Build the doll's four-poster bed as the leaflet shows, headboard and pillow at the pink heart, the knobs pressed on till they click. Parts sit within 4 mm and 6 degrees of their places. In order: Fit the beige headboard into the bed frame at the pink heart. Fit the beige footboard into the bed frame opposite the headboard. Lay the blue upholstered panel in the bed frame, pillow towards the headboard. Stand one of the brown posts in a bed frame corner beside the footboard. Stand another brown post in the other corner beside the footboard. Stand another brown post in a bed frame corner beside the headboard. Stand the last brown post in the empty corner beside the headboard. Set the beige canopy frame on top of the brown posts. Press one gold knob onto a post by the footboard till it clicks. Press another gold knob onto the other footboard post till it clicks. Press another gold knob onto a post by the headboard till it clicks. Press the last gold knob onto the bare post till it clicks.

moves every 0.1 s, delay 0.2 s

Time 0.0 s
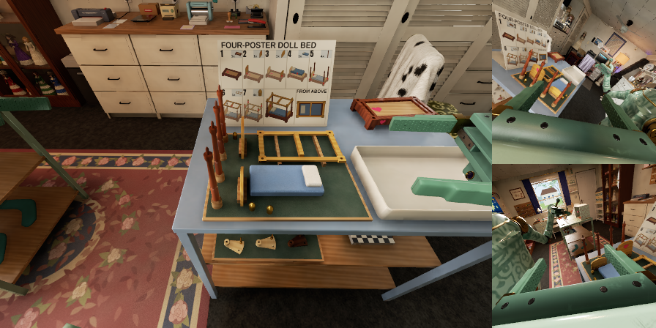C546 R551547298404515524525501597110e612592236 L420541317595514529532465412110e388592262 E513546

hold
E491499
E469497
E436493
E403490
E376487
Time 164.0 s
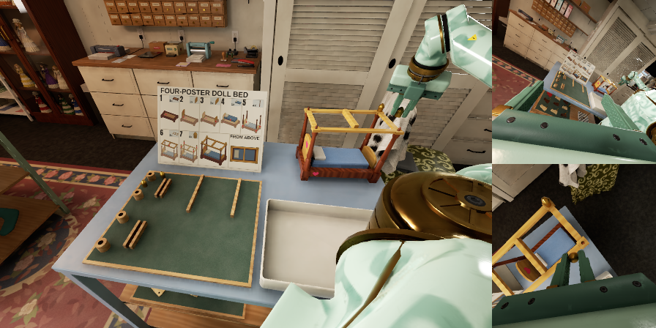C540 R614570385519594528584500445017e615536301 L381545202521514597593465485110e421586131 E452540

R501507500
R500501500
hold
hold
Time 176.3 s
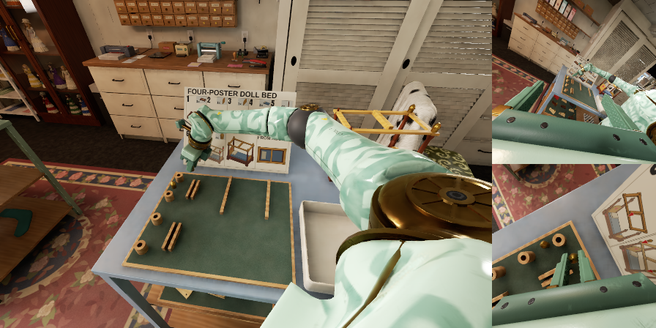C540 R453623388465592515537499593017e536557348 L381545202521514597593465485110e421586131 E452540

R550479513499514500500
R550481514499517500500
R549482514500519499500
R549482513500519499500
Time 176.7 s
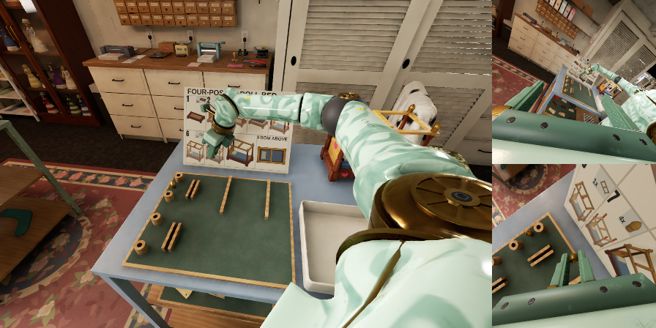C540 R475611393467592520552500586017e553551348 L381545202521514597593465485110e421586131 E452540

R549481513500519500500
R549482513499519500500
R549482513499519500500
R549482513500519500500
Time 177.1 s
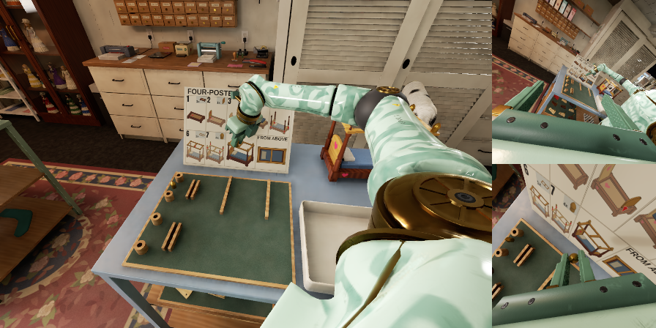C540 R496603399474592528574500567017e569547345 L381545202521514597593465485110e421586131 E452540

R549482513500519500500
R549482513500519499500
R549482513499519499500
R549482512499519500500
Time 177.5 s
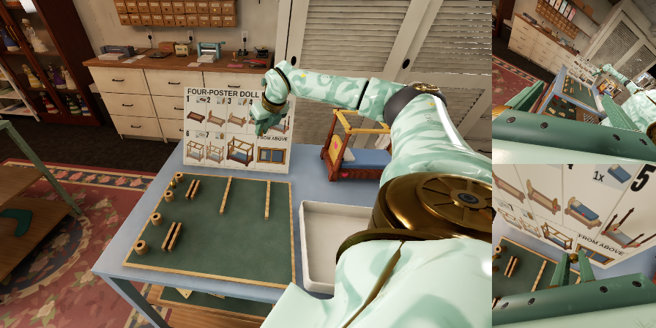C540 R518595405483592534590500544017e580544339 L381545202521514597593465485110e421586131 E452540

R549481512500519500500
R549482512500519499500
R549482512500519499500
R549482511500519500500
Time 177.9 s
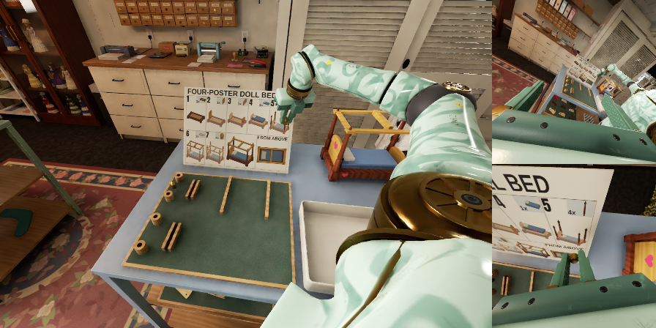C540 R536588409492593537598501520017e588542335 L381545202521514597593465485110e421586131 E452540

R549481511500519500500
R549481512500518499500
R550482512500516499500
R549485512500511499500
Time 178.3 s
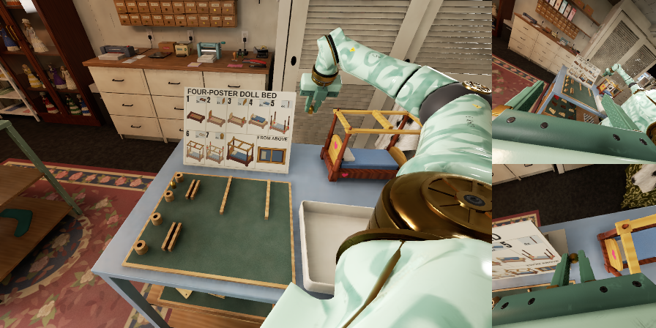C540 R560579415504593537599501488017e591541332 L381545202521514597593465485110e421586131 E452540

R545489511500506499500
R533498508
R519505505
R508505503
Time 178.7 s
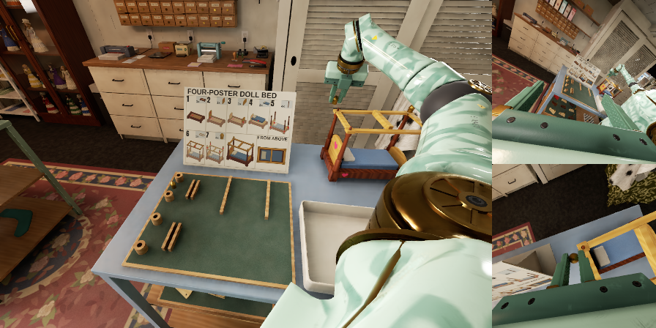C540 R580574420510593535596500473017e591540332 L381545202521514597593465485110e421586131 E452540

R502502501501500500500
hold
hold
hold
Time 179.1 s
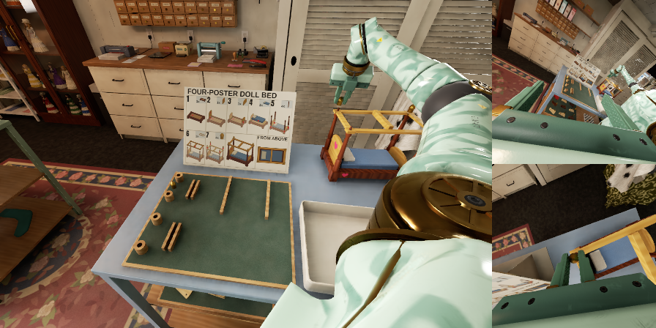C540 R584576421510593536596500473017e592540332 L381545202521514597593465485110e421586131 E452540

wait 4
R500501500
R502502501500500498500
R503503501
R501505500
R500505500
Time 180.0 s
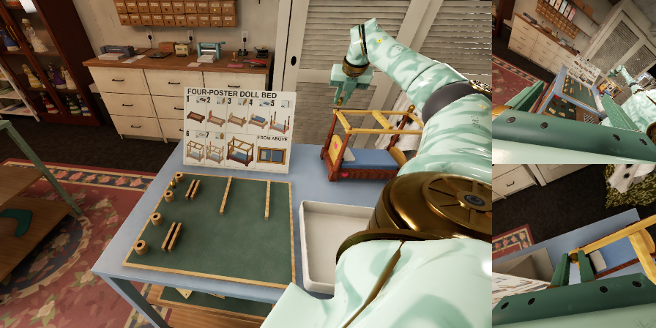C540 R584576421511592536596499474017e592540332 L381545202521514597593465485110e421586131 E452540

R501505500
R500505500
R500505499
R500505499
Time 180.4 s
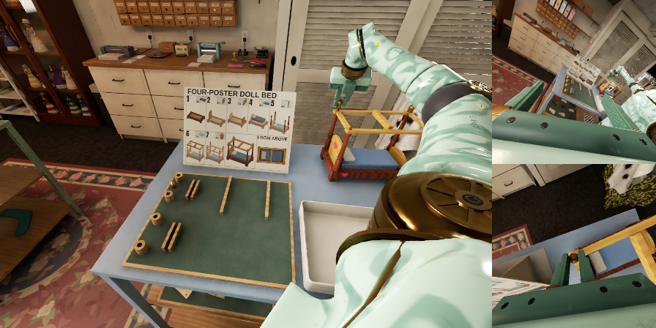C540 R584578421512592536596498473017e592540331 L381545202521514597593465485110e421586131 E452540

R500505500
R500505500
R500505500
R500508500
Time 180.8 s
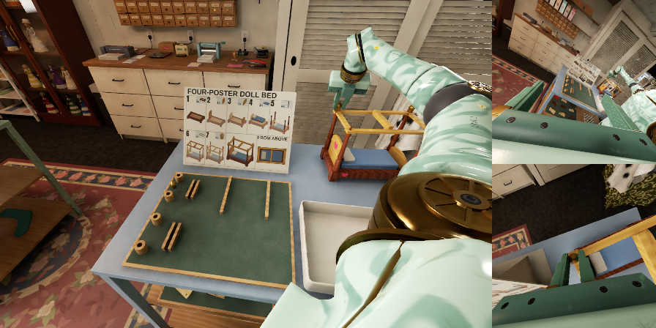C540 R584581421512592536596498473017e593540331 L381545202521514597593465485110e421586131 E452540

R500510500
R501512501
R501512501
R501511501
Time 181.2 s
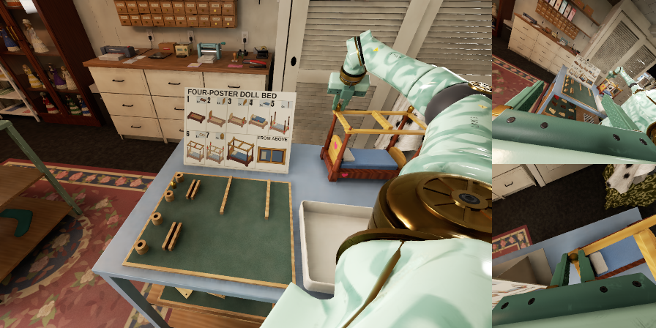C540 R584582421512592537596499473017e593540331 L381545202521514597593465485110e421586131 E452540

R501501501499500500500
R501501502
hold
hold
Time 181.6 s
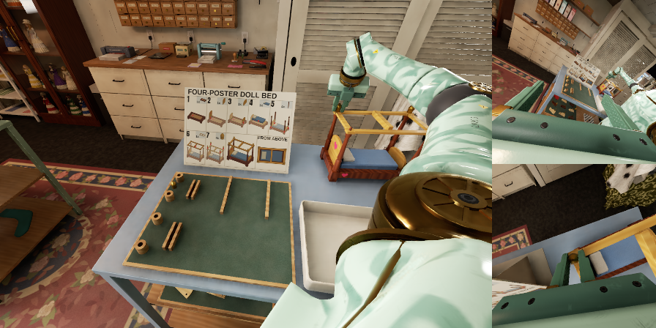C540 R584582421512592537596499474017e594540331 L381545202521514597593465485110e421586131 E452540

hold
hold
R500502500499500500513
hold
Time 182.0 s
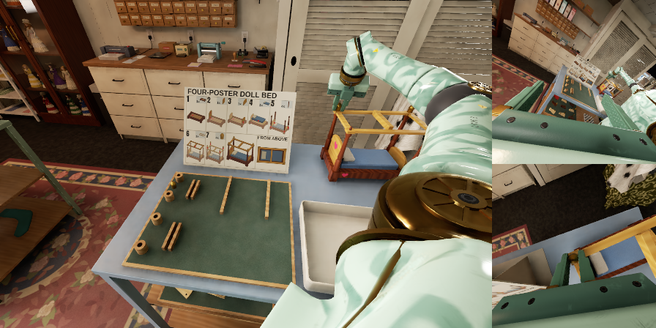C540 R584582421511592537596499474017e593540331 L381545202521514597593465485110e421586131 E452540

hold
hold
R500498501498500500500
R501491501493500502500
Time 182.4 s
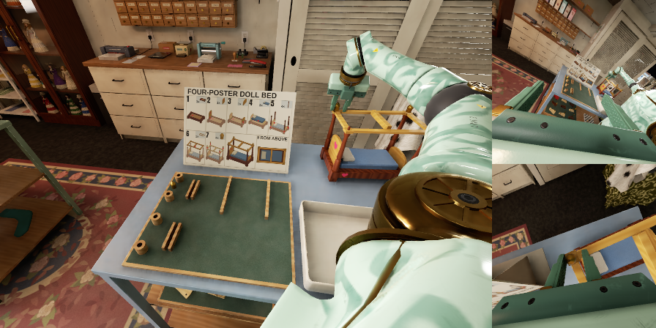C540 R584582421511592536596499473030e593540331 L381545202521514597593465485110e421586131 E452540

R501484500488500503500
R500482499487500504500
R499484498489500504500
R499491498494500502500
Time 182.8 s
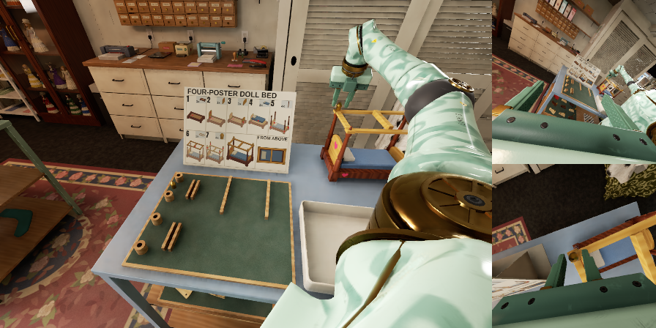C540 R585578421508596525596499474030e587540335 L381545202521514597593465485110e421586131 E452540

hold
hold
hold
R500499500
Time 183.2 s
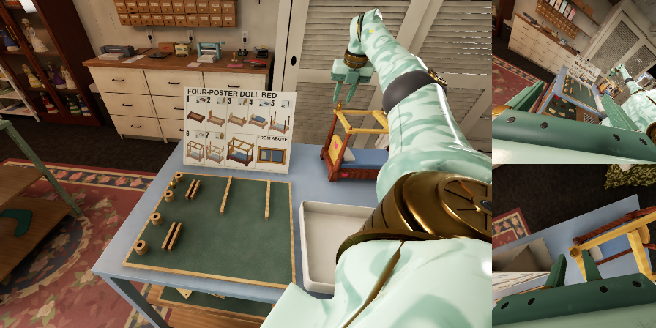C540 R584575421505598518596500474030e578538341 L381545202521514597593465485110e421586131 E452540

R500499500500500500470
hold
hold
hold
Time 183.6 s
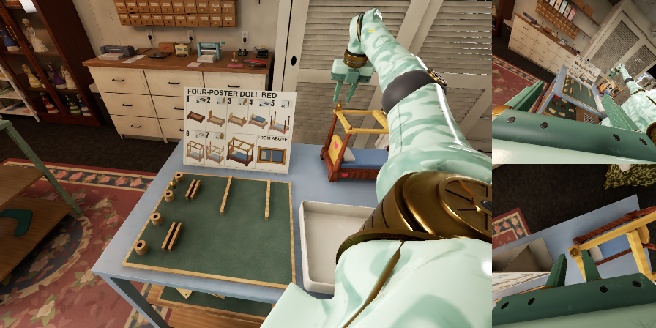C540 R584575421505598518596500474013e577538341 L381545202521514597593465485110e421586131 E452540

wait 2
R500500499
R500502499
R501504500
R501504500
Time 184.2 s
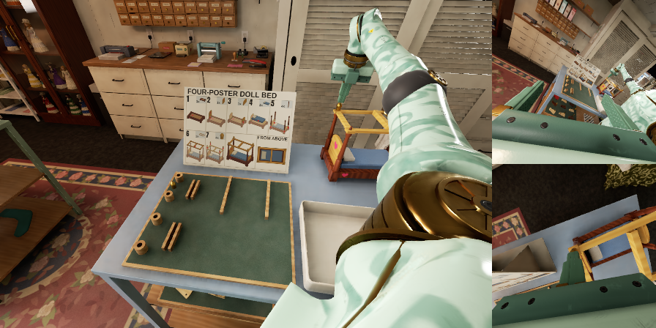C540 R584575421505598518596499474000e578538341 L381545202521514597593465485110e421586131 E452540

R500504500
R501506500
R501507500
R501508501
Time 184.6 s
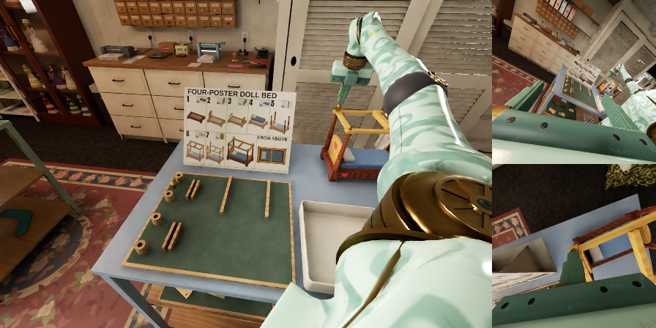C540 R584576421505598518596500474000e578539341 L381545202521514597593465485110e421586131 E452540

R502509502
R501501502
hold
hold
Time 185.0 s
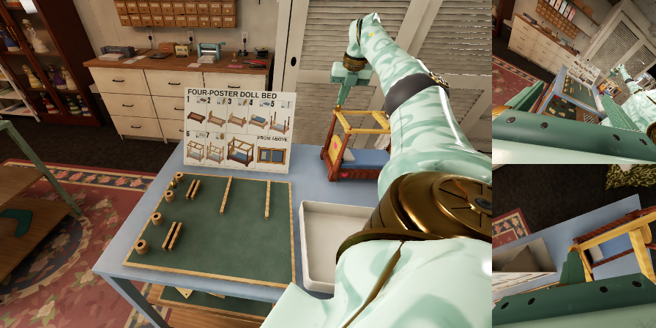C540 R584576421505598518596500474000e579539341 L381545202521514597593465485110e421586131 E452540

hold
hold
hold
R501503500
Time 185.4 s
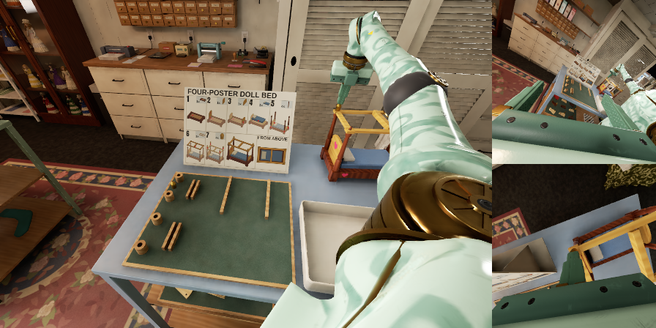C540 R584576421505598518596500474000e578539341 L381545202521514597593465485110e421586131 E452540

R502505500
R502507501
R501509501
R501510501
R503512502
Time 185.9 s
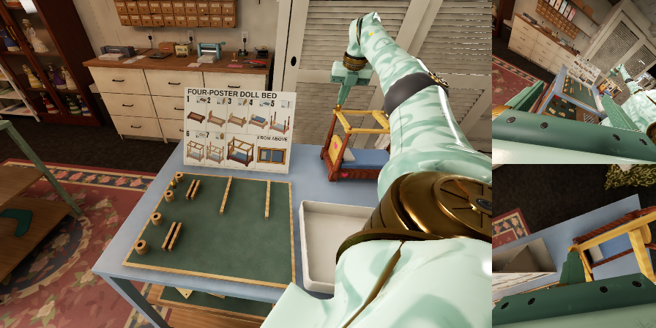C540 R584576421505598518596500474000e579539341 L381545202521514597593465485110e421586131 E452540

R502514502
R502515503
R502503504499500500500
hold
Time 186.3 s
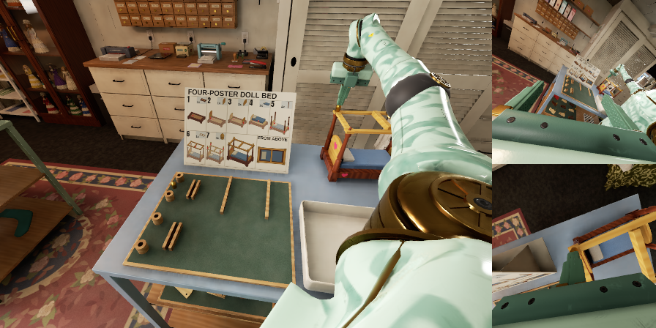C539 R584576421505598519596500474000e580539341 L381545202521514597593465485110e421586132 E452540

R501504502
hold
hold
hold
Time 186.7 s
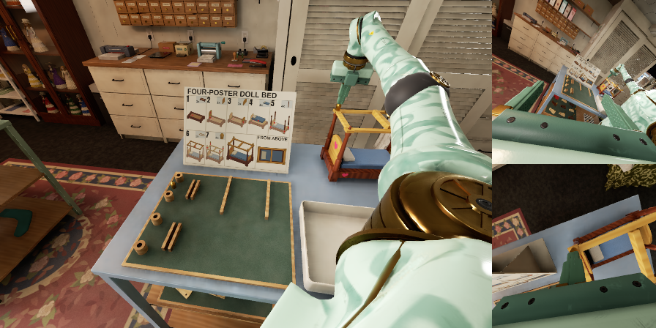C540 R584576421505598519597500474000e579539340 L381545202521514597593465485110e421586131 E452540

hold
hold
R501502501499500499536
hold
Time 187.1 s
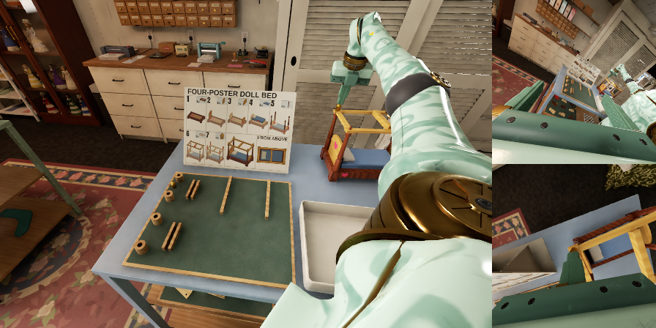C540 R584576421505598519597500474000e579539340 L381545202521514597593465485110e421586131 E452540

R501502501499500500500
R502503500500500500500
R502507501504500499500
R502512502507501498500
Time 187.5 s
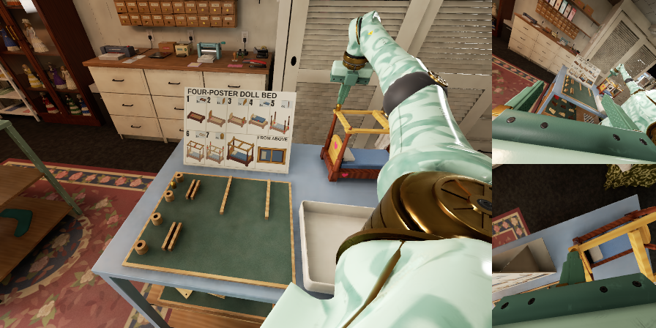C540 R584576421505598518597499474000e578539341 L381545202521514597593465485110e421586131 E452540

R503516503508500497500
R501513502508500498500
R499506499
R500501498502500500500
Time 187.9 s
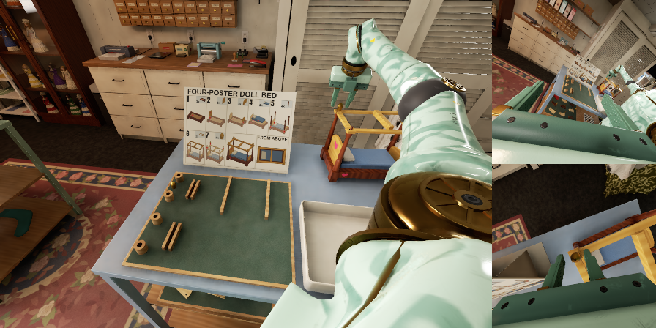C540 R585580421509596526596498474036e586541336 L381545202521514597593465485110e421586130 E452540

hold
hold
hold
R500499500500500500464
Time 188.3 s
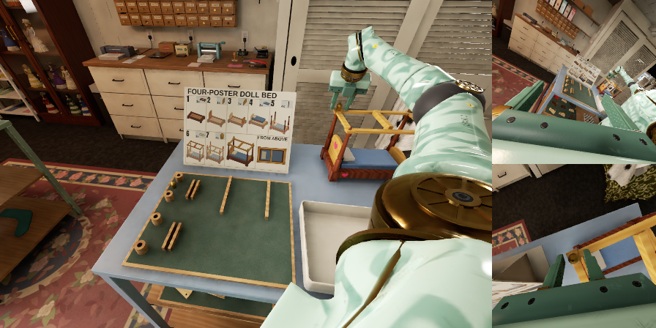C540 R585581421510595531596499473036e590541334 L381545202521514597593465485110e421586131 E452540

hold
hold
hold
R500500499
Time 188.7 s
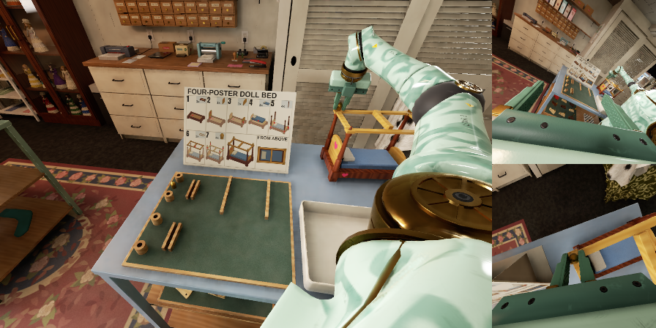C540 R585581421510595531596499473017e589541334 L381545202521514597593465485110e421586131 E452540

hold
hold
R500500500
hold
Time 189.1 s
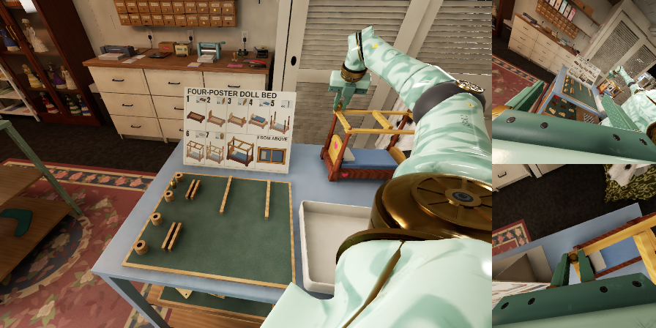C540 R585581421510595531596499473017e589541334 L381545202521514597593465485110e421586131 E452540

R500499500
R500498500
R500497500
R500497500
hold
R500499500
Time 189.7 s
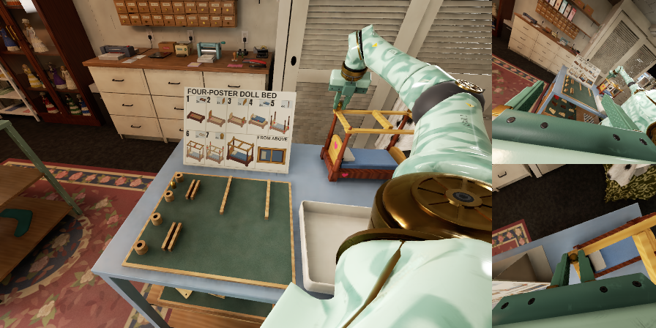C540 R585581421510595531596499473017e589541334 L381545202521514597593465485110e421586131 E452540

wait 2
R500494499
R500490499
R500489500
R501490500
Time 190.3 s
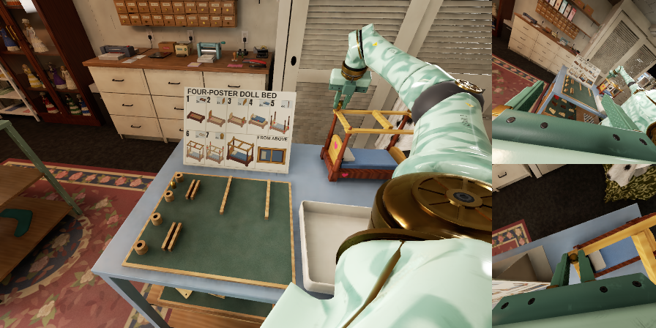C540 R585579421510595531596499473017e589540334 L381545202521514597593465485110e421586131 E452540

R501494500
hold
R500499500
hold
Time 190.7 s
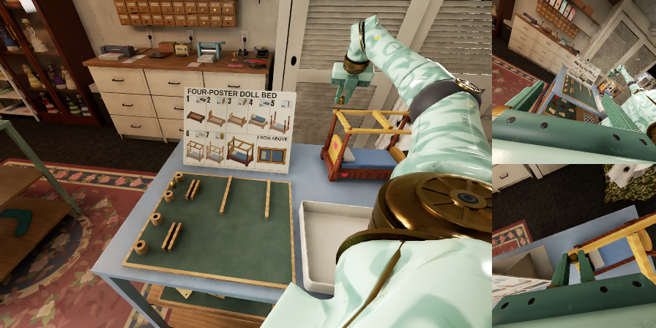C540 R585576421510595531596499473017e588540335 L381545202521514597593465485110e421586131 E452540

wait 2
R500501500
R500502500499500499500
R500504500499500498500
R500505500
R500505499
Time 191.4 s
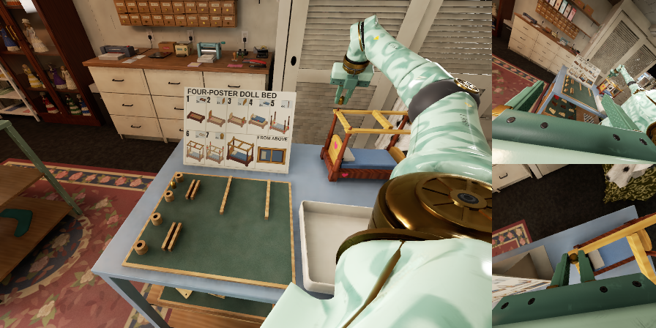C540 R585576421510595530596498473017e587540335 L381545202521514597593465485110e421586131 E452540

R500505499
R500505500
R500505500
R500505499
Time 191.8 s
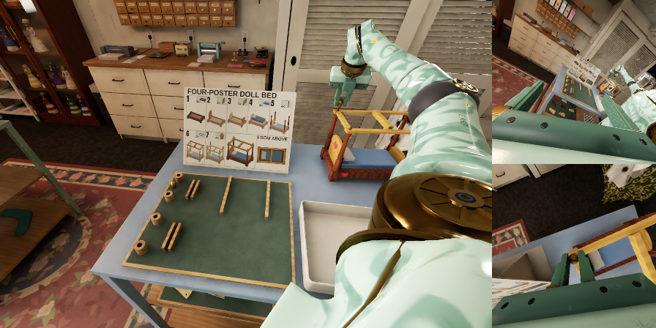C540 R585578421511595530596497473017e588540335 L381545202521514597593465485110e421586131 E452540

R501505499
R501505500
R500505500
R500505500
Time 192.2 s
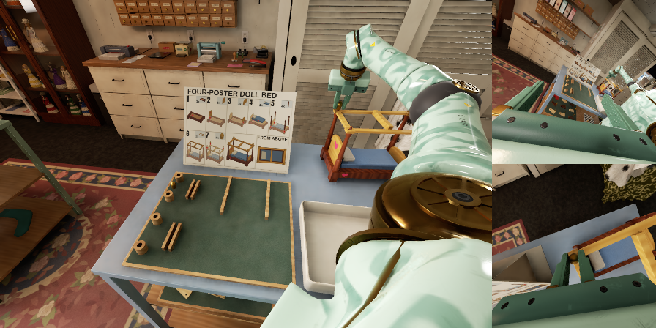C540 R585581421511595530596497473017e588541334 L381545202521514597593465485110e421586131 E452540

R500507500
R500509500
R501511501
R501512501
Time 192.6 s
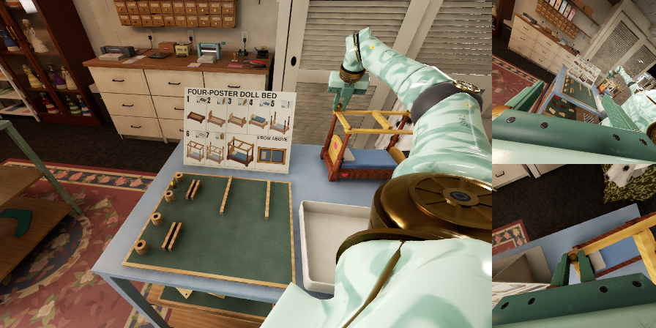C540 R585582421511595530596497473017e589541334 L381545202521514597593465485110e421586131 E452540

R501501501500500500500
R501501502499500500500
hold
hold
